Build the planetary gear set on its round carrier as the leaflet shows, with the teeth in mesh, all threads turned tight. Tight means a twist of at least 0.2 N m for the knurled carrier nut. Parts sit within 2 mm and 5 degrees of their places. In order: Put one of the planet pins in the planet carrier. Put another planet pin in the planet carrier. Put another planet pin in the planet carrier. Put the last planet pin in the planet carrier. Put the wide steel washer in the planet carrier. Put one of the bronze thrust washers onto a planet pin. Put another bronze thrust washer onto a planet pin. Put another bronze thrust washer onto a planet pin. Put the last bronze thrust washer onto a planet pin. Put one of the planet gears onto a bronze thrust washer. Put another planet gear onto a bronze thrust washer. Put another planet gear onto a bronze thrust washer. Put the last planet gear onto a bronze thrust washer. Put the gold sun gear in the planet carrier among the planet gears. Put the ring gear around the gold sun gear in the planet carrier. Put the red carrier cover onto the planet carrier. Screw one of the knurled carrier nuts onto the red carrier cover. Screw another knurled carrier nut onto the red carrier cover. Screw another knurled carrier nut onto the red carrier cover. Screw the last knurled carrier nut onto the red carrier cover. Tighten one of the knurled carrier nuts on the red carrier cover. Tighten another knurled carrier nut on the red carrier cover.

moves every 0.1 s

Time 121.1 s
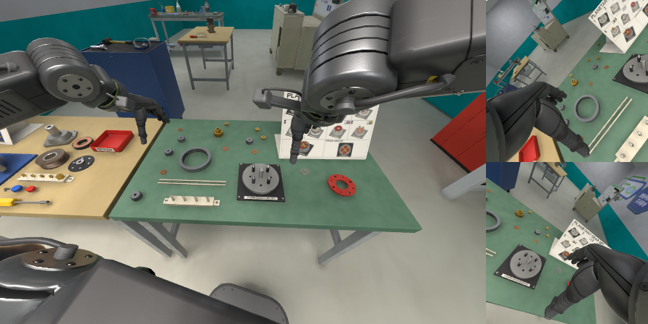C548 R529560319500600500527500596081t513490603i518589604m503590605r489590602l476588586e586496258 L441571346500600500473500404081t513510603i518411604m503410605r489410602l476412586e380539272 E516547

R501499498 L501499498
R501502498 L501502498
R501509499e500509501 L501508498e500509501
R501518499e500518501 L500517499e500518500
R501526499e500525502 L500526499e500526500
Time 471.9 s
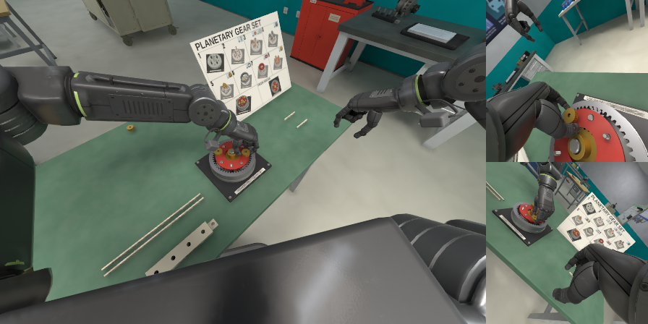C558 R568580326500600500426500567025t512513605i512566606m505536562r491533555l482533550e628563257 L504605327499600500403499475017t512481605i513440605m505464562r492466556l482467550e417535295 E487557

L499499497500458500500t501500500e517462495
L499499498500458499500
L499498500501453499500
L499498501501447499500
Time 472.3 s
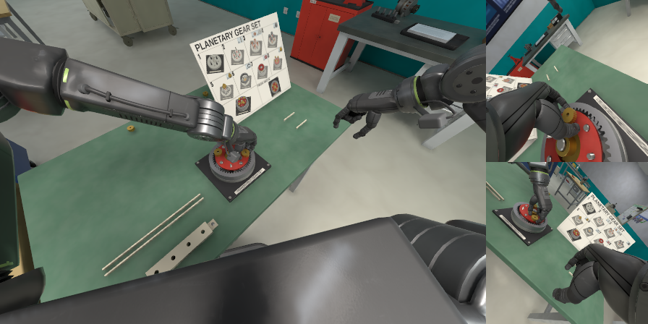C558 R568580327500600500426499567025t512513605i512566606m505536562r491533555l482533550e628563257 L503606326499600499429498430017t513481605i513440605m505464562r492466556l482467550e421527295 E487557

L500498501501443500500e526510513
L501499500501441500500t500498500i500501500e539501513
L500499499501440500500t500494500i500501500e553487508
L499499499502441501500i500499500
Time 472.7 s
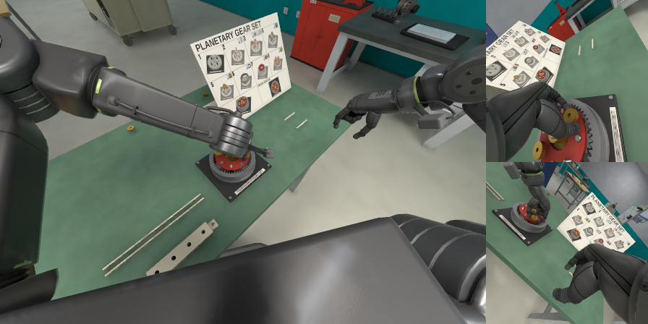C558 R568581326500600500426500567025t512513605i512566606m505536562r491533555l482533550e628563256 L504606327501600499491499400015t513479605i513441605m505464562r492466556l482467550e433528298 E487557

L499499499501455501500t500495500i500499500e538503507
L499499499501474501500t500496499i500504500
Lt501491497i501509498m500500498r500500498l500500499
Lt502486496i502514497m500500497l500500498
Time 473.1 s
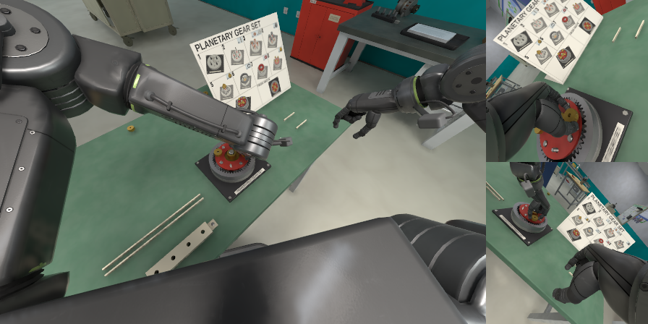C558 R568581327500600500426499567025t512513605i512566606m505536562r491533555l482533550e628563257 L503606327500600500530500405012t512478605i513443605m505464562r492466555l482467550e442529300 E487557

L499499499t502485495i502513496r500500497l501500498
Lt502484495m500500497l501500498
L500499499500514500500r500500498l501499498e496488495
L500499499500534500500i501513497m500500497r500500498l500500498
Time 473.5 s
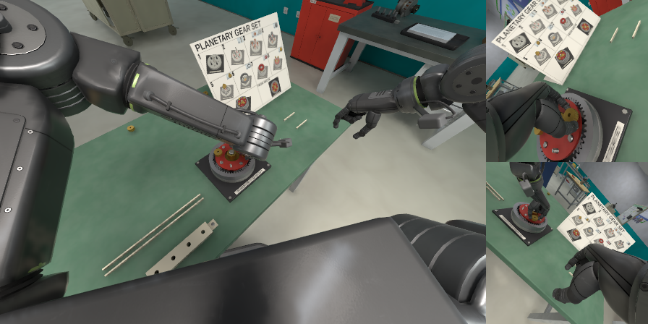C558 R568581327499600500426499567025t512513605i512566606m505536562r491533555l482533550e628563257 L503606327500600500522500403010t512477604i513444605m505463558r492466552l483467547e442528300 E487557

L499499499500550500500r500500498l500500498
L499499499500558500500
L499499499500560500500t501485496i502513496m500500498r500500498l500500498
L500499499499560500500
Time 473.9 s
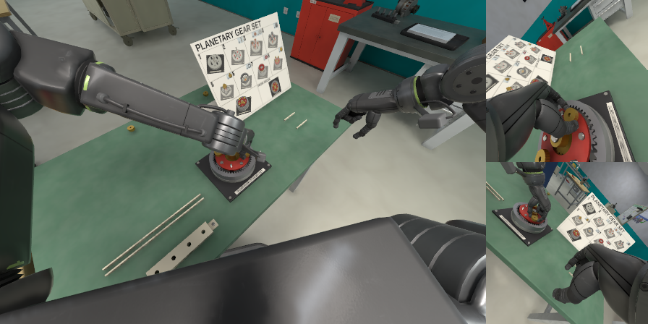C558 R568580327500600500426499567025t512513605i512566606m505536562r491533555l482533550e628563257 L504606327499600500456499410010t513476604i512444605m505463555r492466550l482467545e429526297 E487557

L500499498499555499500
L500499498500549499500m500499498r500499498l500499499
L500499498500544498500e493498496
L501499499501542498500e481529503
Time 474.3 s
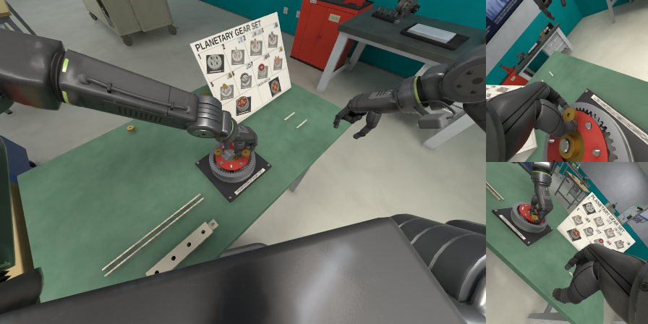C558 R568580326499600500426499567025t512513605i512566606m505536562r491533555l482533550e628563256 L503606326498600500413498451010t512476604i512443605m505462553r492465548l482466543e423524293 E487557

L501499499500542498500e474557508
L499499499500545499500r499499499l500499499
L499499498499550500500
L500499497500556499500
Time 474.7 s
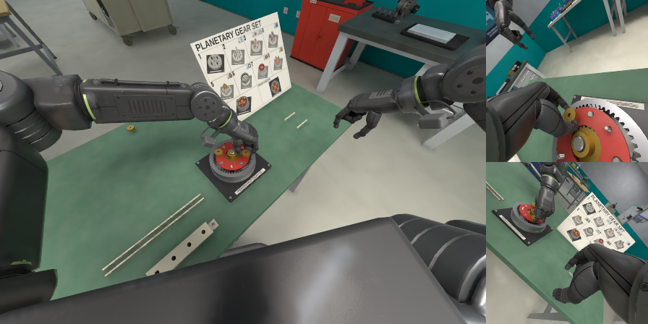C558 R568580326500600500426499567025t512513605i512566606m505536562r491533555l482533550e628563256 L504605327499600500400498504011t512477605i512444605m505462553r491464547l482465543e416543296 E487557

L500499497500559499500e526538514
L499499497499555499500e533521513
L500499497499538499500
hold
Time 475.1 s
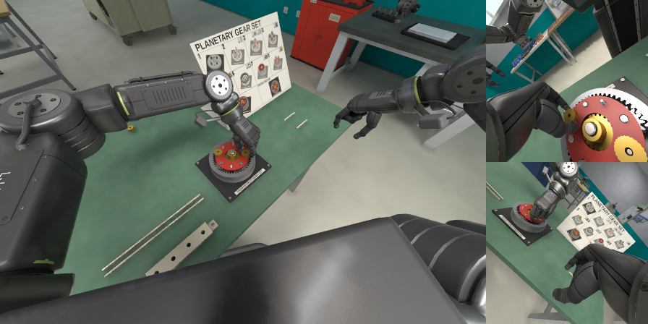C558 R568581326500600500426500567025t512513605i512566606m505536562r491533555l482533550e628563256 L504605326501600500419501558011t512477605i513445605m505462553r491464547l482465542e425553300 E487557

hold
hold
hold
L500499498500500500500
hold
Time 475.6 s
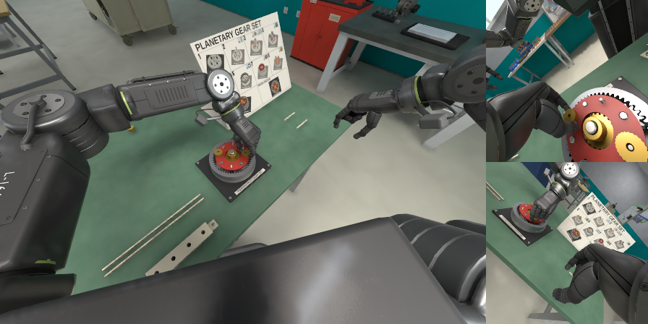C558 R568580326500600500426500567025t512513605i512566606m505536562r491533555l482533550e628563256 L504605326501600499420501560011t512477605i513445605m505462553r491464547l482465542e426554301 E487557

hold
hold
hold
L499499498501480502500t500491498i501507498
L499499498501460502500t500499500i500501500e474482490
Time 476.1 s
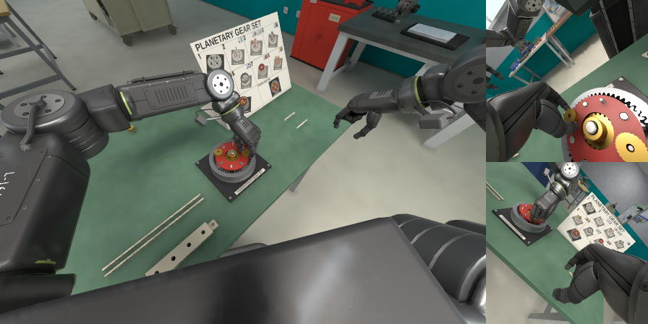C558 R568580326500600500426500567025t512513605i512566606m505536562r491533555l482533550e628563256 L504605326501600499417501556011t512478605i513445605m505462553r491464547l482465542e425554300 E487557

L499499498501445501500t500501500i500499500
L499499498501442500500t501501500i500498500
L499499499501446499500t501502500i500498500e490449487
L499499499501450499500t501502500i500498500
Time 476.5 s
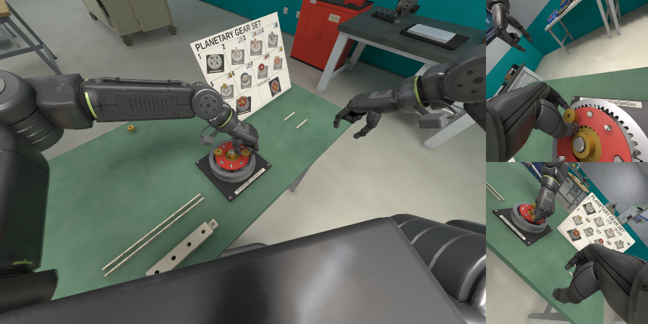C558 R568580326500600500426499567025t512513605i512566606m505536562r491533555l482533550e628563257 L504606327499600500400499492015t511480605i513442605m505462553r491464547l482465542e417541296 E487557

L499499498500454499500e515446491
L499499497500456499500m500501503r500500501l500501502e509474496
L499499498500456499500t501501500m500501506r500501503
L499498500501452499500t501500500m500501506l500501502
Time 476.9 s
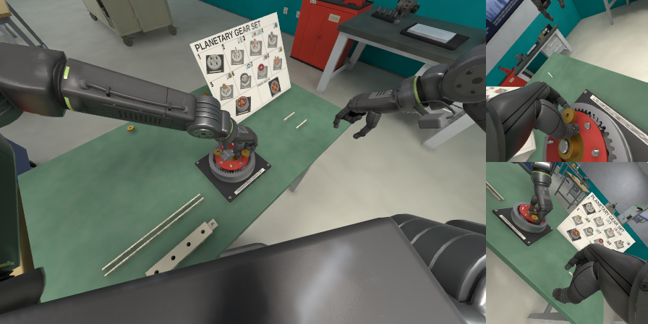C558 R568581327499600500426499567025t512513605i512566606m505536562r491533555l482533550e628563257 L503606326499600499419498441017t512481605i512440605m505463556r491465548l482466544e420529294 E487557

L499498501501446499500l501502503
L500498501501442500500r500500502
L500499500501441500500t500498500m500500503r500501506l501501505e540499512
L500499499501441501500t500494500i500504500e553485509
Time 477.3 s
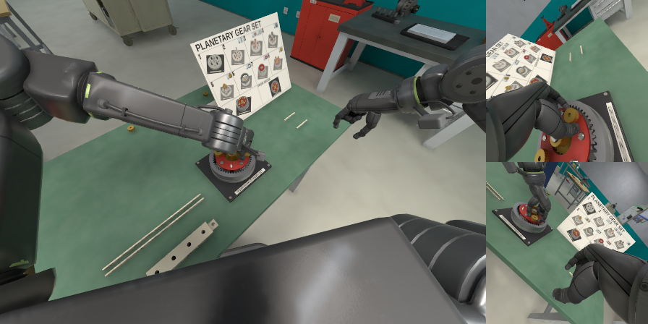C558 R568581326500600500426500567025t512513605i512566606m505536562r491533555l482533550e628563256 L504606327500600499473499404016t512481605i513440605m505464560r491466552l482468547e427531298 E487557

L499499499501441501500e556484506
L499498498501454501500t500497500i500504500e542497506
L499499498501474501500t500500499i500505500
Lt501495499i500502500
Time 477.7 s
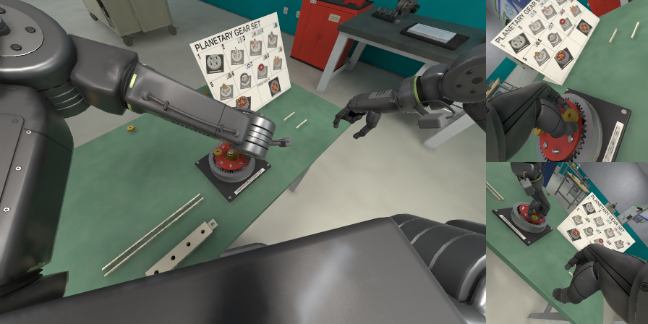C558 R568581327499600500426499567025t512513605i512566606m505536562r491533555l482533550e627563257 L503605327500600500529500404012t512478605i512443606m506464562r491466556l482468550e441529300 E487557

Lt501490498i501508498m500500499r500500499l500499499
Lt502484496i502513496m500500497r500500497l500500498
Lt502483495i502515495l501500498
L499499499500514500500t502483495i502515495m500500497l501500498e496488495
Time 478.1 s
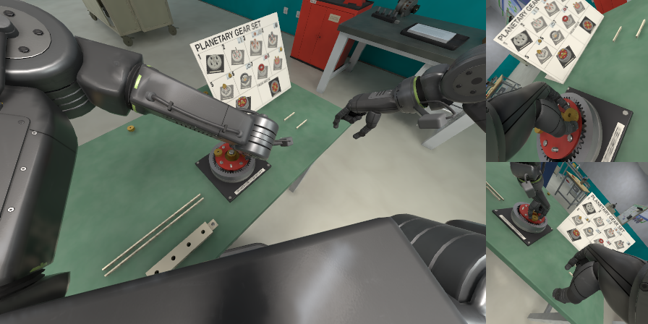C558 R568581326500600500426499567025t512513605i512566606m505536562r491533555l482533550e628563256 L503606327500600500530500405010t512477605i513444605m506464560r491466553l482467548e442529300 E487557

L499499499500534500500m500500497r500500498l501499498
L499499499500550500500r500500498
L499499499500557500500m500500497r500500498l500500498
L499499499500559500500
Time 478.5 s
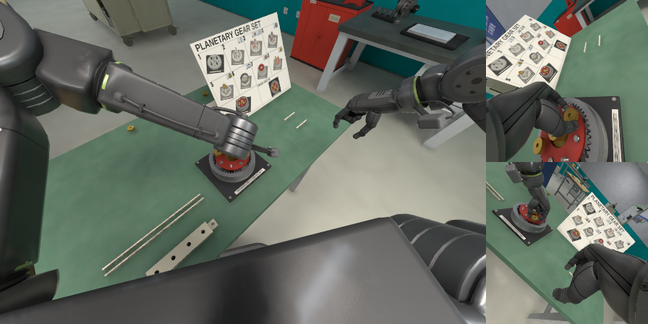C558 R568580327499600500426499567025t512513605i512566606m505536562r491533555l482533550e628563257 L503606327499600500482499402010t513476605i512444605m506464556r492466551l483467546e432526298 E487557

L500499498500559499500m500500497r500500498l500500498
L500499498500555499500
L500499498500550499500
L500499499500544499500t500485496m500499499r500499498l500499499e494497496
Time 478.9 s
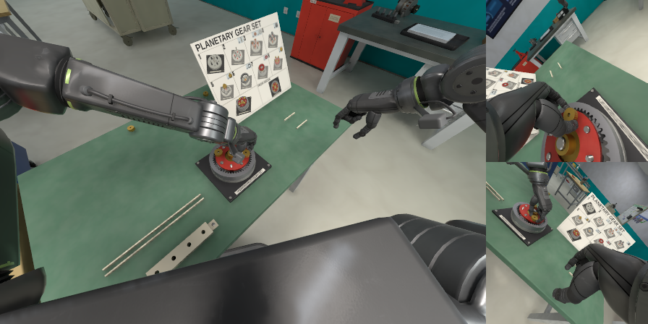C558 R568581326500600500426500567025t512513605i512566606m505536562r491533555l482533550e628563256 L504606326498600500424498435009t513475604i512443605m506464554r492466550l482467544e423525294 E487557

L501498499500542498500e482529503
L501499499500543498500i503517495l500499499e474558508
L499499498500547498500
L499499498500552499500
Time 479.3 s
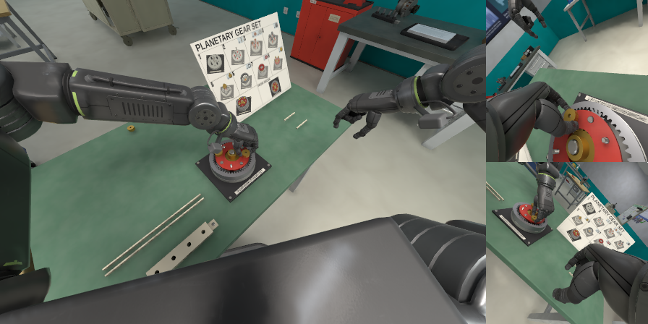C558 R568580326500600500426499567025t512513605i512566606m505536562r491533555l482533550e628563256 L504606327499600500402499482011t513477605i513445605m506463553r492466548l482466543e416539296 E487557

L499499498500557499500t500483495i503515496m500499500r500499499l500499499
L500499497500559499500e528535514
L499499497499554499500e534519514
L500499497500536499500t497484495i502516495r500499499
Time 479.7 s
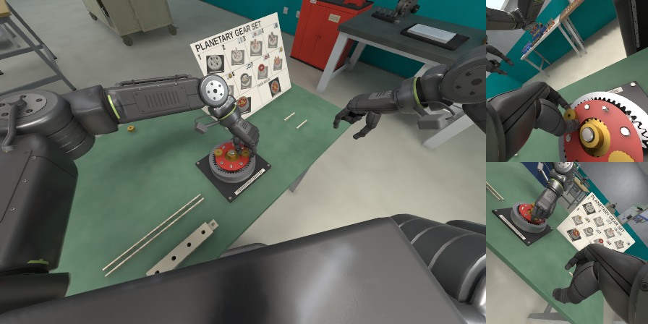C558 R568581326500600500426499567025t512513605i512566606m505536562r491533555l482533550e628563256 L504606326500600500412500547010t515477605i514445605m506462553r492465547l482465543e423553300 E487557

L500499499500518500500
Lt495484494i502514495
hold
Lt493484494
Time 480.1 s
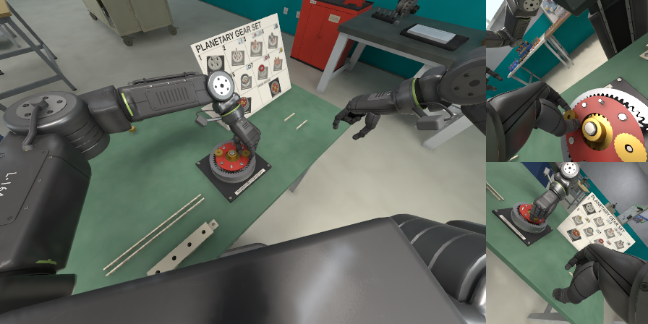C558 R568581326500600500426500567025t512513605i512566606m505536562r491533555l482533550e628563256 L504606326501600499420501560010t517477605i513446605m506462553r492464547l482465542e426554301 E487557

L500499499500500500500
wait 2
Lt492483495
hold
L500499499500500500500
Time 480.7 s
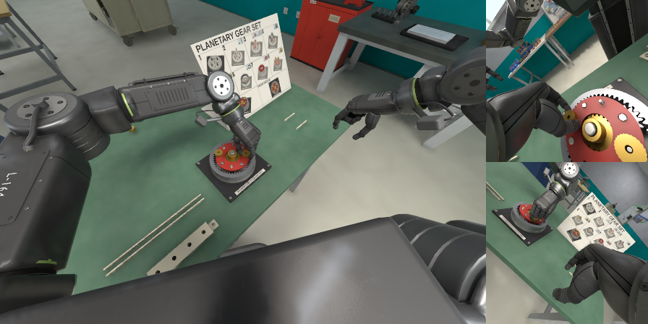C558 R568581326500600500426499567025t512513605i512566606m505536562r491533555l482533550e628563256 L504606326501600499420502560011t516477605i513446605m506462553r492464547l482465542e426555301 E487557

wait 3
Lt494484495i502513496
Lt496492498i501506498
Lt500501500i500499500
hold
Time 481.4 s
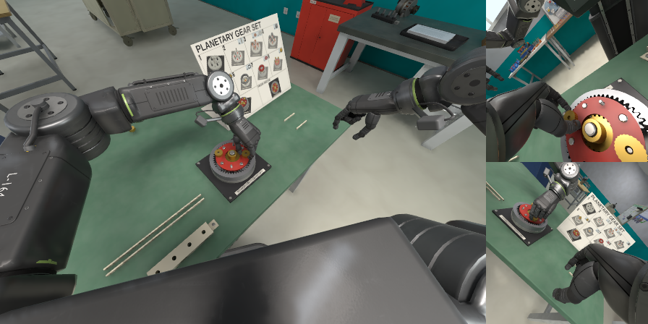C558 R568581326500600500426499567025t512513605i512566606m505536562r491533555l482533550e628564256 L504606326502600498420502560013t517479605i514445605m506462553r492464547l482465542e426555301 E487557

Lt500501500i500498500
L499500499t499501500i500498500
Lt498502500i500497500
Lt498502499i500498500
Lt498502499i500499500
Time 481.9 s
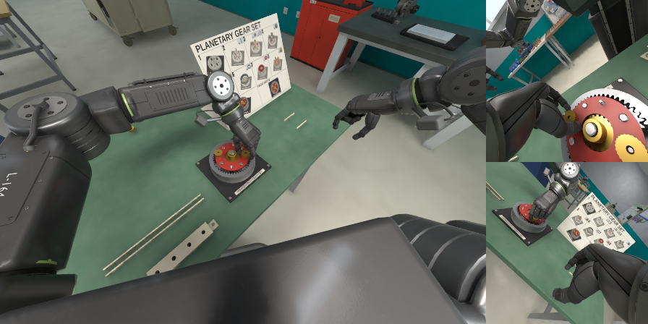C558 R568581326500600500426499567025t512513605i512566606m505536562r491533555l482533550e628563256 L504606326501600499420502560016t516481605i513442605m506462553r492464547l482465542e426555301 E487557

Lt499501500
Lt499501500m500501503r500501502l500501502
Lt498500500i499499500m500501506r500501503l500501503
Lt498499500m500502506r500502506l501502505
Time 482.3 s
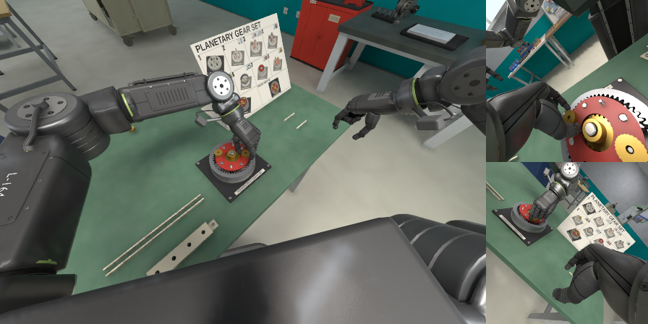C558 R568581326500600500426499567025t512513605i512566606m505536562r491533555l482533550e628563256 L504606326501600499420502560017t514482605i513442605m506463557r492465549l481466544e426555301 E487557

Lm500501506r500500504l500501503
Lt499499500i500499500r500500502l501502503
Lr500500502l501501502
Re500505503 Lm499499501l501501502
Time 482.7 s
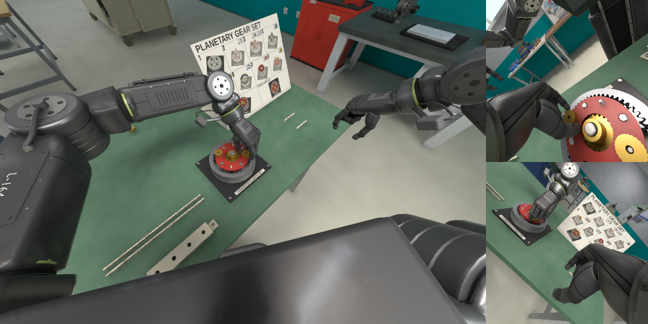C558 R568581326500600500426499567025t512513605i512566606m505536562r491533555l482533550e628563256 L504606326501600499420502560017t513481605i513440605m506464561r492466553l482468548e426555301 E487557

L499493499501500500500
L499484499t500501500i500499500m500500501r500500502l500500501
L492478502501496500500t500506500i500494500m500500501
L480477506500491500500
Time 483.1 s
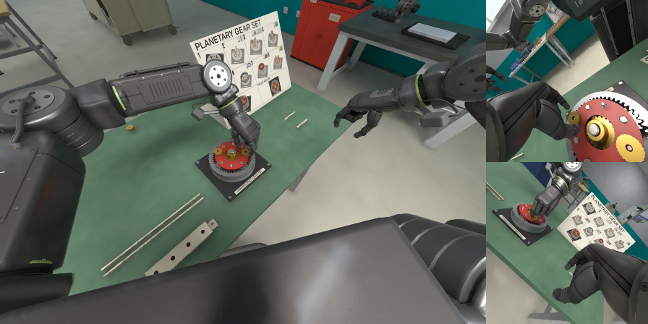C558 R568580326499600500426499567025t512513605i512566606m505536562r491533555l482533550e628563257 L502600327501600500419501558021t513484605i513437605m505464562r492466555l482468549e425552301 E487557

L467482511500485501500
L459490514500481501500e465491484
L455496516501479501500e464493482
L454499517501478500500e465496481
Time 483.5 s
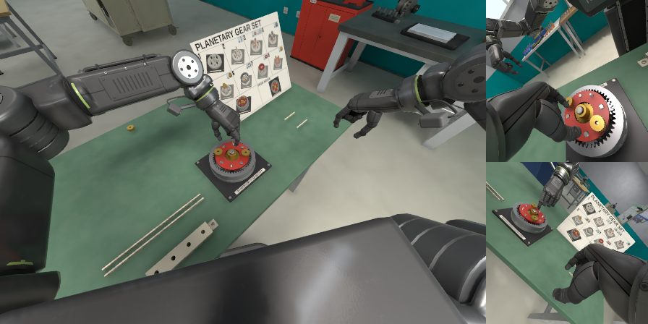C558 R568580326500600500426499567025t512513605i512566606m505536562r491533555l482533550e628563257 L488597332500600500408500538026t513487605i513434605m505463562r492466555l482468549e414549296 E487557

L453500517500478500500e467498480
L453499517500478501500e470496479
L453500516500478501500e473497480
L453499516500478501500e475498480
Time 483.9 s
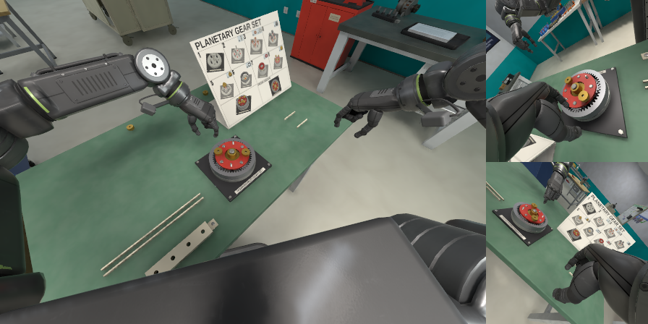C558 R568579326499600500426499567025t512513605i512566606m505536562r491533555l482533550e628563257 L472596338500600500401500512026t513487605i513434605m505463562r492466555l482468549e402547288 E487557

L453499517500478500500e478498482
L453500517500478500500
L453499517501478501500
L453500516500478501500
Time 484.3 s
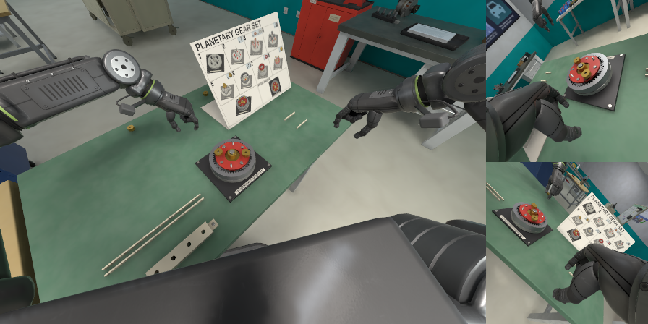C558 R568580326500600500426499567025t512513605i512566606m505536562r491533555l482533550e628563256 L455597345499600500401499485026t513487605i513434605m505463562r492466555l482468549e395548282 E487557

L454499516500478500500
L454499517500478500500
L453499517501478500500e489496486
L453499517501478501500
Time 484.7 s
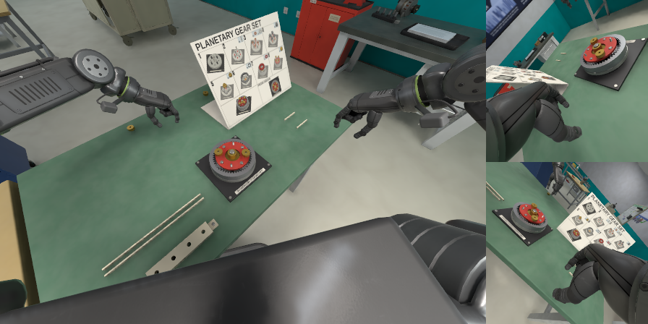C558 R568580326500600500426499567025t512513605i512566606m505536562r491533555l482533550e628563256 L439596351500600500409500459026t513487605i513434605m505463562r492466555l482468549e390548276 E487557

L453500516500478501500
L454500517500478501500
L454499517500478500500
L454499517501478500500
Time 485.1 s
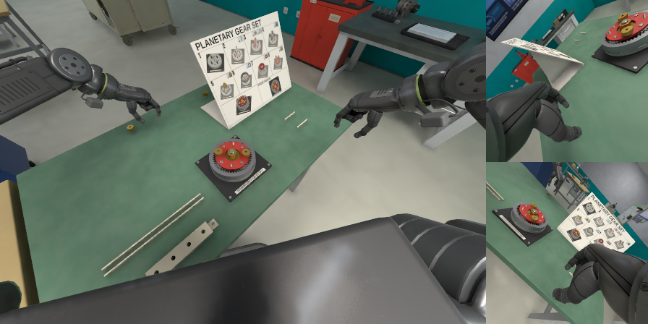C558 R568580326500600500426499567025t512513605i512566606m505536562r491533555l482533550e628563257 L423596357500600499423499436026t513487605i513434605m505463562r492466555l482468549e387547273 E487557

L453499516501477501500
L454499516501477501500e499497498
L454500517500478501500e502498501
L454501517500478501500e504499505
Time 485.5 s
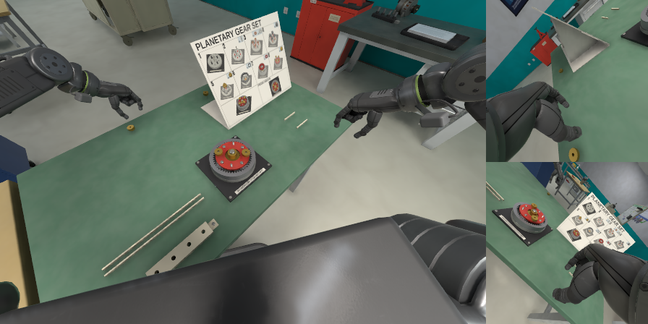C558 R568580326500600500426499567025t512513605i512566606m505536562r491533555l482533550e628563257 L406596364500600499444499417026t513487605i513434605m505463562r492466555l482468549e387547272 E487557

L454507517500478501500e506502508
L455514517501478500500
L462526514501481500500
L473540510501487501500
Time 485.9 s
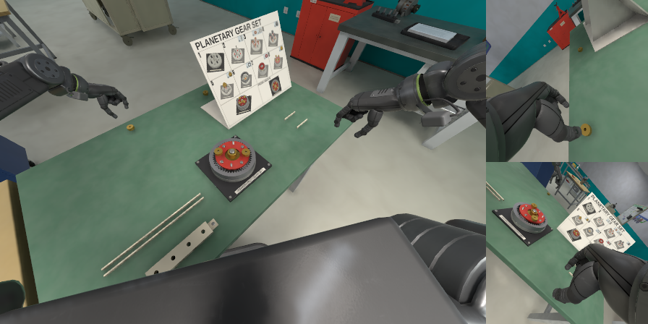C558 R568579326500600500426499567025t512513605i512566606m505536562r491533555l482533550e628563257 L391602369500600499466499406026t513487605i513434605m505463562r492466555l482468549e389548275 E487557

L485544505500492501500
L493539502
L499526500
L500513499
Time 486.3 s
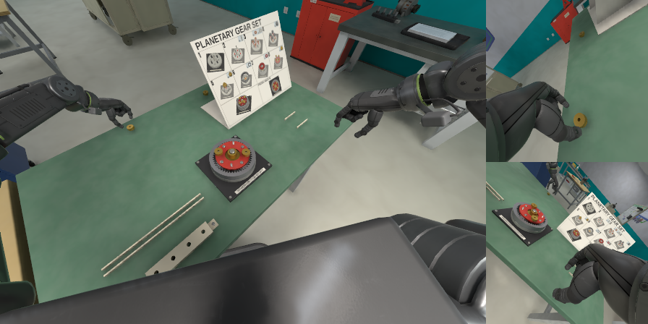C558 R568579326500600500426500567025t512513605i512566606m505536562r491533555l482533550e628563257 L389615370500600499471499404026t513487605i513434605m505463562r492466555l482468549e391556277 E487557

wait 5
L501499499
hold
hold
L501500499
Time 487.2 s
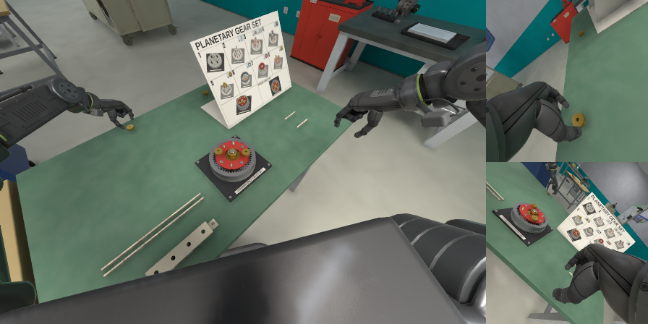C558 R568579326500600500426500567025t512513605i512566606m505536562r491533555l482533550e628563257 L389615370499600499471499404026t513487605i513434605m505463562r492466555l482468549e391556277 E487557

L501505498
L501510497501500500500
L500514497
L500514498
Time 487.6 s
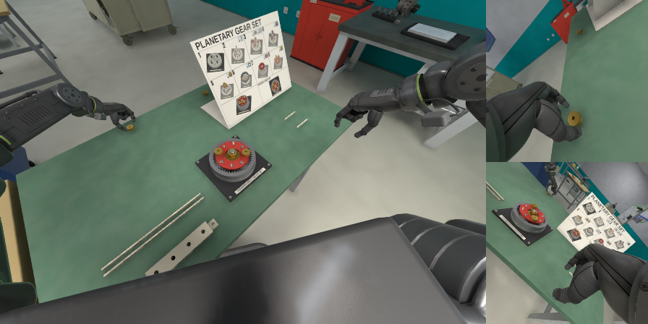C558 R568579326500600500426500567025t512513605i512566606m505536562r491533555l482533550e628563257 L389619370499600500471500404026t513487605i513434605m505463562r492466555l482468549e390558277 E487557

L500510499
hold
hold
Lt500496500i500502500
Lt500493500i500505500
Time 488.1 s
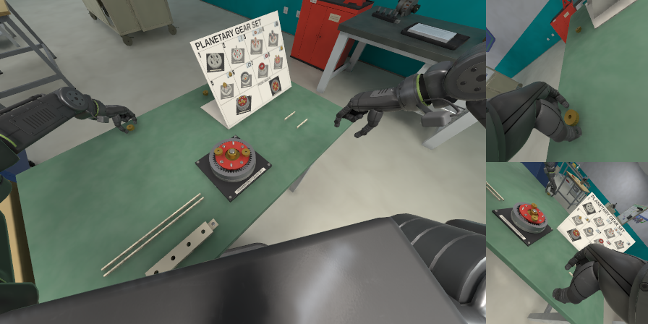C558 R568579326500600500426500567025t512513605i512566606m505536562r491533555l482533550e628563257 L389621370499600500471500404025t513487605i513435605m505463562r492466555l482468549e391559277 E487557

hold
Lt500495500i500504500
Lt500496500i500504500
Lt500496500i500504500
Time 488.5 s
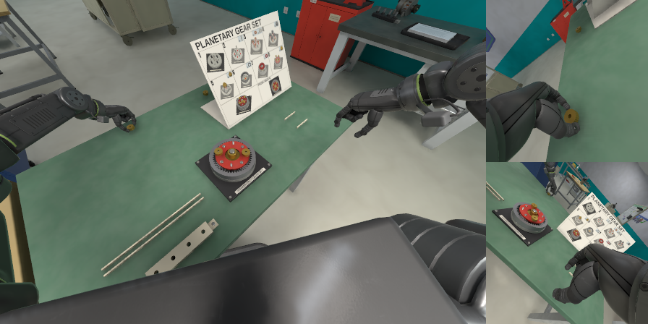C558 R568579326500600500426500567025t512513605i512566606m505536562r491533555l482533550e628563257 L389621370499600500471500404016t513480605i513440605m505463562r492466555l482468549e391559277 E487557

Lt500495500i500504500
Lt500495500i500504500
Lt500499500i499500500
Lt500494498i500506499m500500499
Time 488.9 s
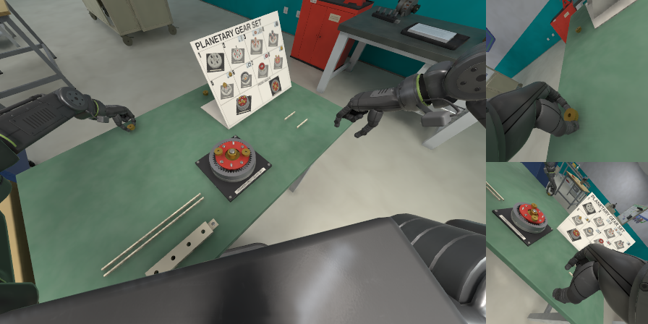C558 R568579326500600500426500567025t512513605i512566606m505536562r491533555l482533550e628563257 L389621370499600500471500404012t513477605i513442605m505463562r492466555l482468549e391559277 E487557

Lt500489496i501511497m500500497r500500497l500499498
Lt501485495i502515496l501500498
Lm500500497
Lt501486496i502515496m500500497r500500498l501500498
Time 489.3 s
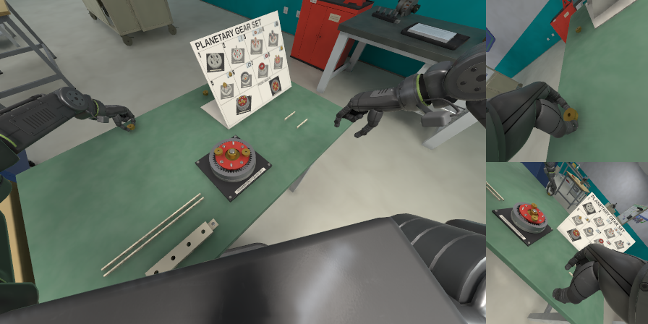C558 R568579326500600500426500567025t512513605i512566606m505536562r491533555l482533550e628563257 L389621370499600500471500404010t513476604i513443605m505463559r492466552l483467548e391559277 E487557

Lr500500498
Lm500500497r500500498l500500498
Lr500500498l500500498
hold
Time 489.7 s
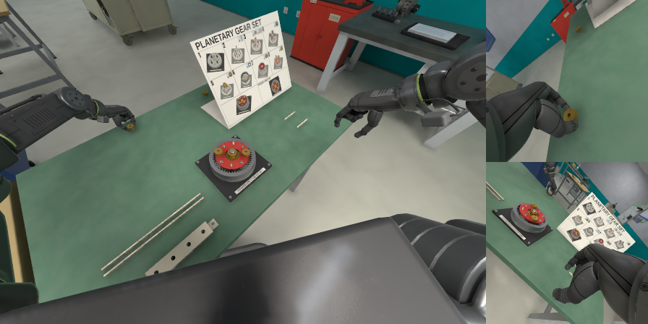C558 R568579326500600500426500567025t512513605i512566606m505536562r491533555l482533550e628563257 L389621370499600500471500404010t513476604i512443605m505463556r492466550l483467545e391559277 E487557

L500498498m500500498r499500498l500499498
L500490498e500491502
L500479499e499486499
L502466498m500499498r500499499l500499499
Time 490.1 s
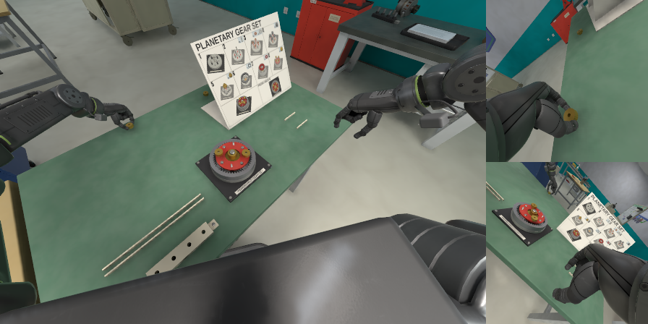C558 R568580326500600500426500567025t512513605i512566606m505536562r491533555l482533550e628563256 L389617370499600500471500404010t513476604i512443605m505463554r491466548l482466544e390557277 E487557

L505458496
L516452491500498500500
L528452485500496500500
L542462477500494500500r500499499l500499500e489465479
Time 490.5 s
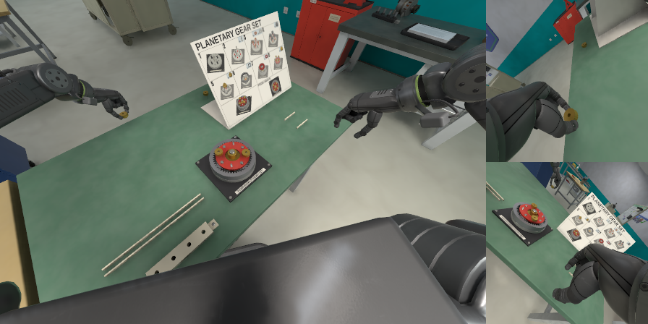C558 R568580326500600500426500567025t512513605i512566606m505536562r491533555l482533550e628563256 L395601367499600500474500404010t513476604i512443605m505462553r492465548l482466543e387548272 E487557

L551474472500492499500e492466480
L557487469499492499500e496471484
L560494468499492499500
L561498468499492499500
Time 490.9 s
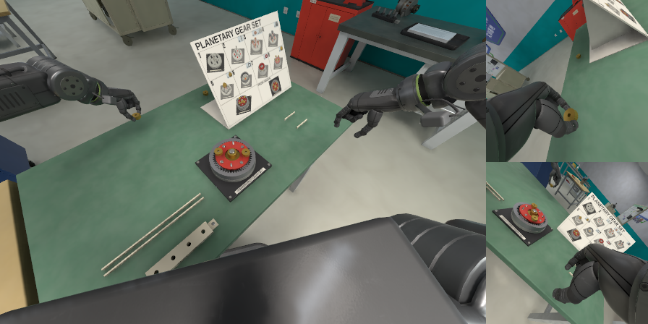C558 R568580327500600500426500567025t512513605i512566606m505536562r491533555l482533550e628563257 L415596357499600500483500401010t513476604i512443605m505462553r492464547l482465543e385537266 E487557

L561499467499491499500
L561500467500491500500
L561500467500491500500
L561500468500492500500e516487517
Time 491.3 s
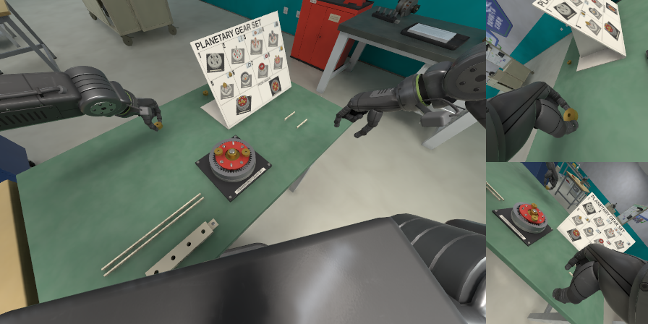C558 R568579327500600500426500567025t512513605i512566606m505536562r491533555l482533550e628563257 L437596346499600500494500400010t513476604i512443605m505462553r492464547l482465543e387532267 E487557

L561500468499492499500e520487522
L560500468499492499500e525487526
L560499468500491499500e530488529
L559499468500491500500e536488532
